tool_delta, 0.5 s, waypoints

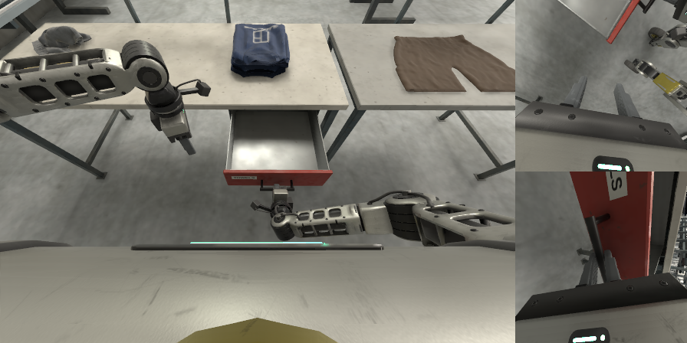R 76 635 256, 1 61 79, 0 -79 61, 14. L -191 385 296, 0 100 0, 35 0 -94, 50. Base. Head 0 62. Camera 1336, 0 88 47, 100 0 0

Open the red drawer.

R500501501501500500522 L500501500500500500500 E499499
